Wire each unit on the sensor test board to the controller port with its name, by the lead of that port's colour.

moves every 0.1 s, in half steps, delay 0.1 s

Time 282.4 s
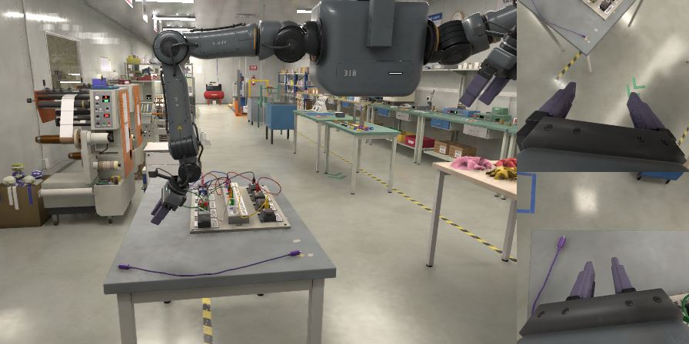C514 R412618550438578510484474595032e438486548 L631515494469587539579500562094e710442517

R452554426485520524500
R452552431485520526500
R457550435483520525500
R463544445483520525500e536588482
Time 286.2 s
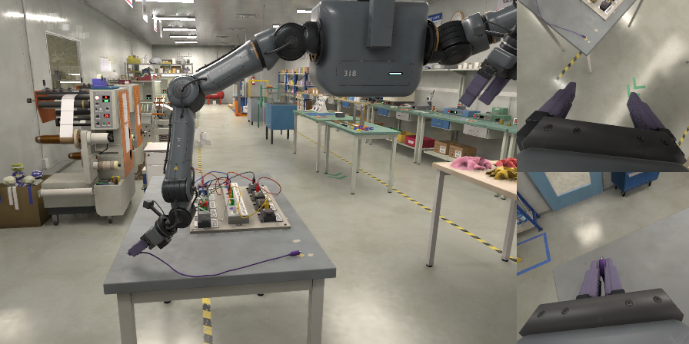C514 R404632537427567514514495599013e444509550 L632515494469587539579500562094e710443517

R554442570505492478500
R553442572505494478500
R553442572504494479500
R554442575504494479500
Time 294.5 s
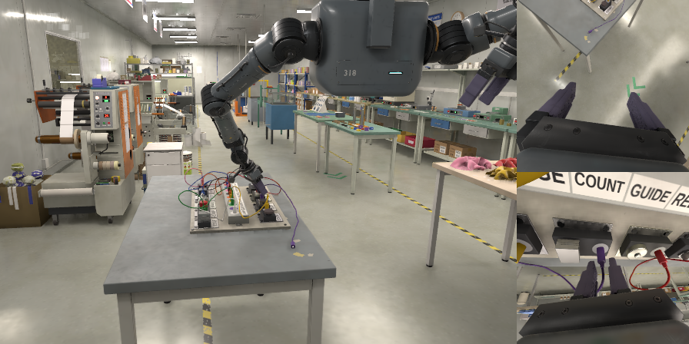C514 R506627670546585526452500588024e462520594 L632515494469587539579500562094e710442517

hold
R500500500
hold
hold
hold
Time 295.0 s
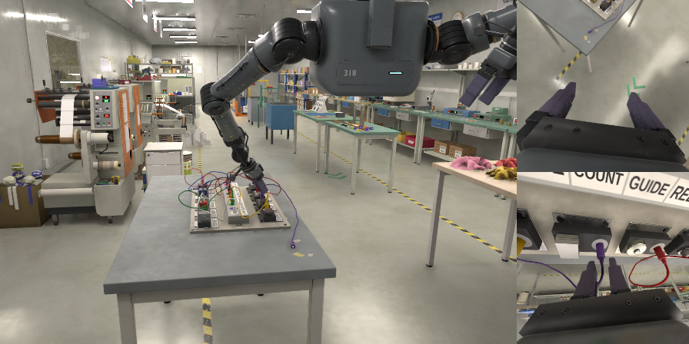C514 R506626670546585526452500588024e462520594 L632515494469587539579500562094e710442517

R500500500500500500476
hold
hold
hold
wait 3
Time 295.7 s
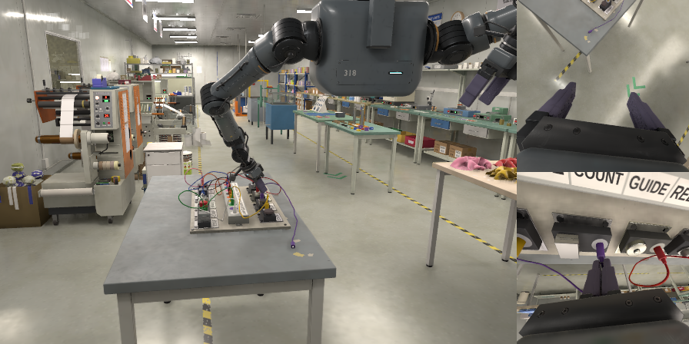C514 R506626670546585526452500588006e462520594 L632515494469587539579500562094e710442517

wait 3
R501500498499500502500
hold
R502502496499500502500
R503506495
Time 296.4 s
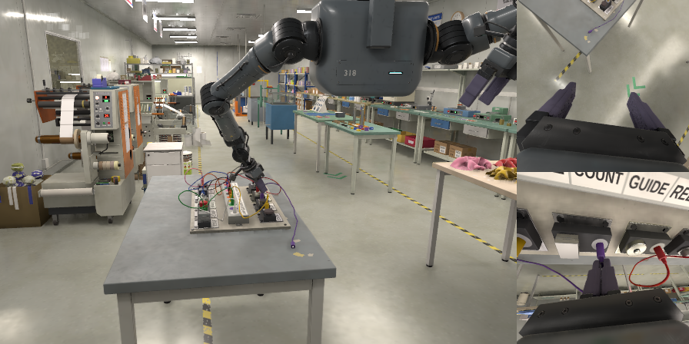C514 R506626670545585526452499588006e462520594 L632515494469587539579500562094e710442517

R499514493499500497500
R497520489501500494500
R497528487494500499500
R500536487487500507500
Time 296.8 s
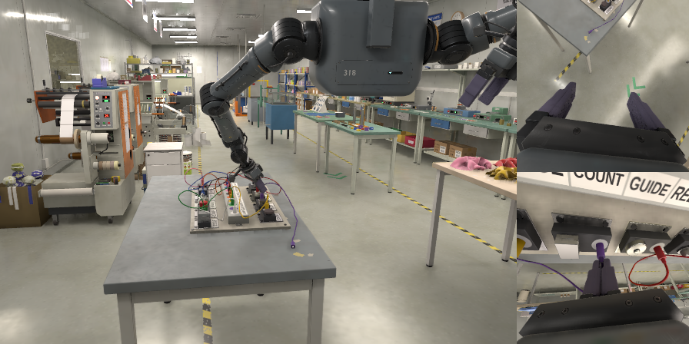C514 R506626670548584525452501588006e462520594 L631515494469587539579500562094e710442517

R502544483488500514500
R502550479494500517500
R501550476498500508500
R500544478501500498500
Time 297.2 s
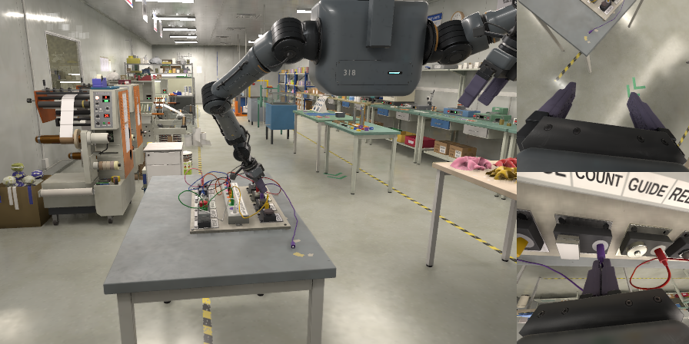C514 R506627670543587523452500588007e463520595 L631516494469587540579500562094e710442517

R503526490502498496500
R504508500503498499500
R505504503
hold
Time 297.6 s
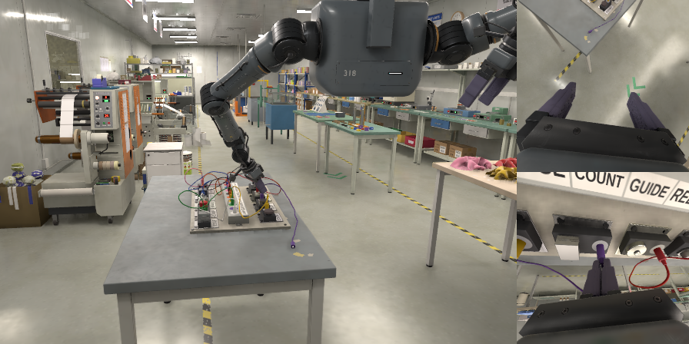C514 R506627670545585526452499588006e462520594 L631515494469587539579500562094e710442517

R505504503501500498500
hold
hold
R502502501501500498518
R500498500
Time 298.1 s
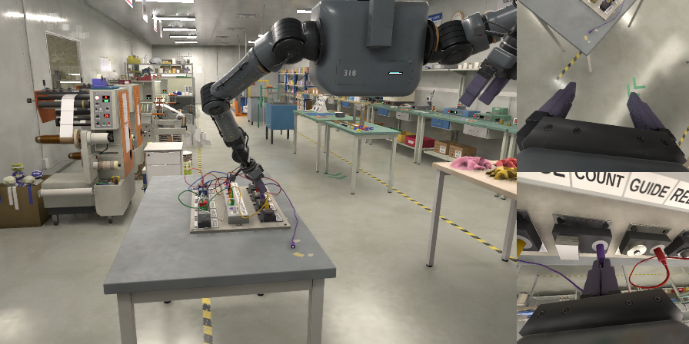C514 R506627670546585526452500588006e462520594 L631515494469587539579500562094e710442517

hold
hold
hold
hold
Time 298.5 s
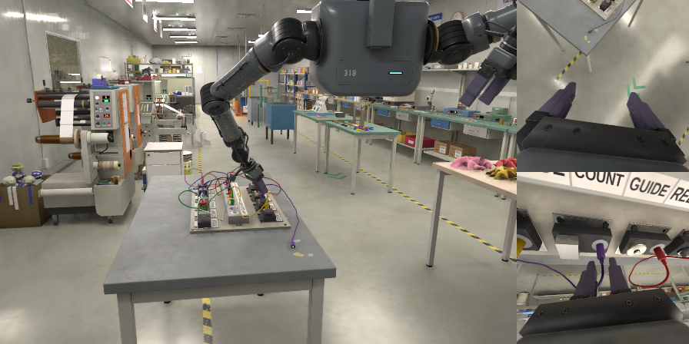C514 R506626670546585526452500588024e462520594 L632515494469587539579500562094e710442517

hold
R496492498500500500508
R493482496
R488464494
R487448491
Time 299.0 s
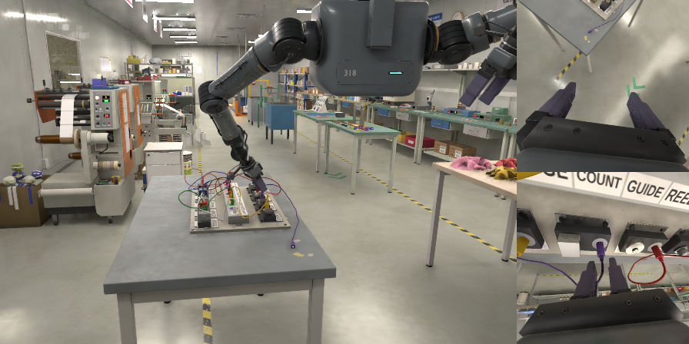C514 R505622669546585526452499588024e459517592 L632515494469587539579500562094e710442517

R483434489497498501500
R485428486493494501500e467466476
R489434478484486501500
R493446470475480501500
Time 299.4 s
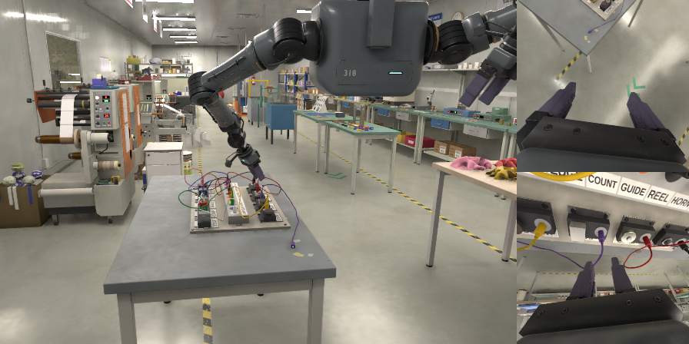C514 R501607666544587523447504584032e452509587 L632515494469587539579500562094e710442517

R499462463470476501500
R502480456470476501500
R505492446470476501500
R505498442470474501500
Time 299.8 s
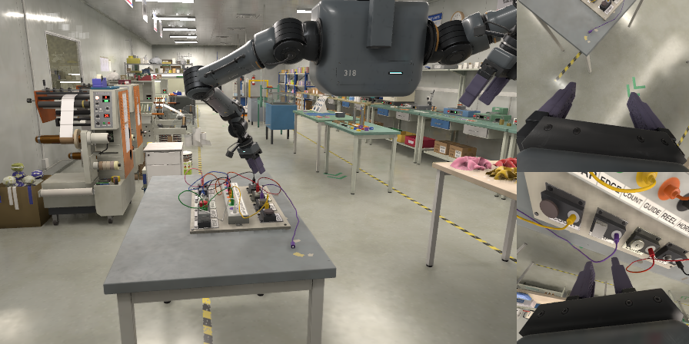C514 R501601656540591511432521570032e449506586 L632515494469587539579500562094e710442517

R504502439470474501500
R505502437470476501500
R505500437470476501500
R507500438471476499500
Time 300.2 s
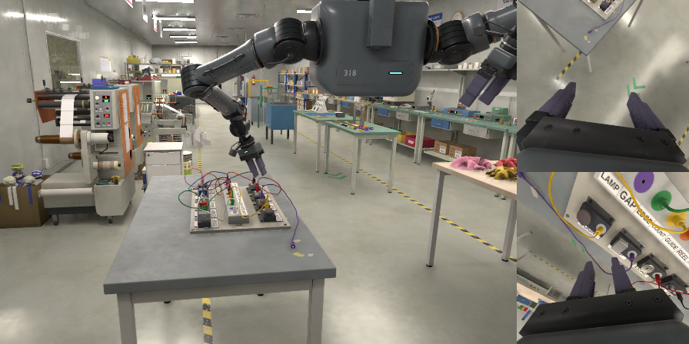C514 R502601642538592499420534549032e448505583 L632515494469587539579500562094e710442517

R507502438470476501500
R507500438469476500500
R506498440470474501500
R506500440470474501500
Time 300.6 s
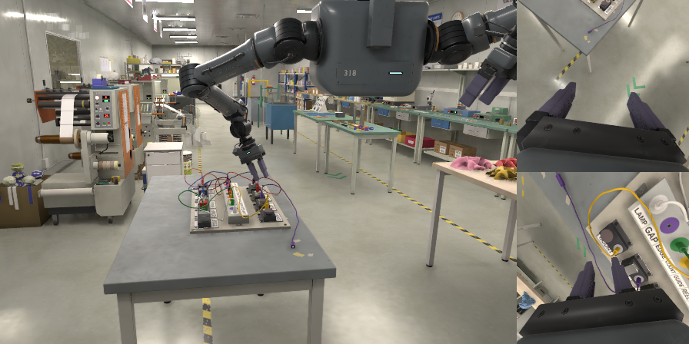C514 R504601629540591486412542524032e447504580 L632515494469587539579500562094e710442517

R507502438470476501500
R507502438470476501500
R507504438470476501500
R507510438470476501500
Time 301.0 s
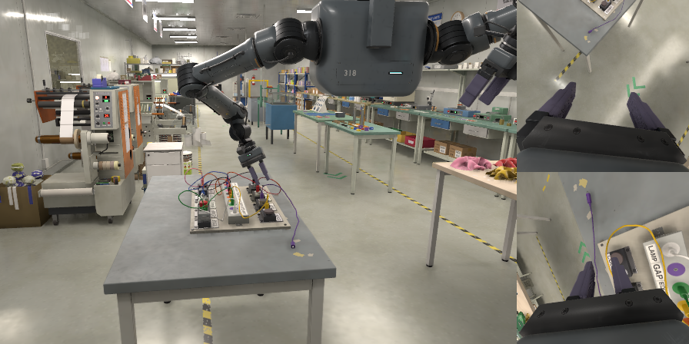C514 R505602615543586473410544497032e446505577 L632515494469587539579500562094e710442517

R508514441471474499500
R508518441471474499500e500516482
R508524441470476501500
R510530440470476501500
